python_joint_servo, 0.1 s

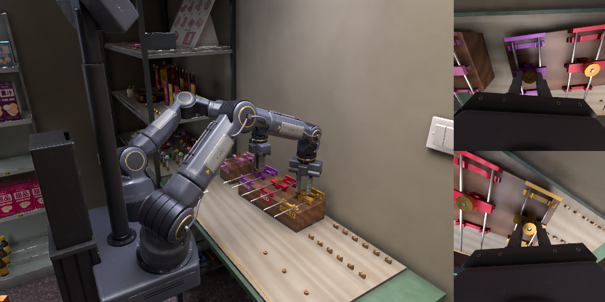R joints -28 60 -38 59 13 70 149, 615 -116 942, 0 0 -100, 55 -84 0, 28. L joints 13 59 47 67 -58 82 -149, 591 135 941, 0 0 -100, -11 -99 0, 28. Torso joints 518. Base. Camera -138 -882 1522, 45 81 -37, 87 -50 -2
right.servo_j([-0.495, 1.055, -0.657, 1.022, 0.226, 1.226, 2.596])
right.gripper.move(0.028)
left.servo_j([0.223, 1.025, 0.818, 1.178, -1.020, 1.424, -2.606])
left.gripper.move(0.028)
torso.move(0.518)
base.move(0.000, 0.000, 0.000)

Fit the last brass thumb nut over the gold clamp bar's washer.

right.servo_j([-0.496, 1.056, -0.657, 1.021, 0.226, 1.228, 2.597])
right.gripper.move(0.038)
left.servo_j([0.224, 1.024, 0.818, 1.179, -1.020, 1.424, -2.607])
left.gripper.move(0.043)
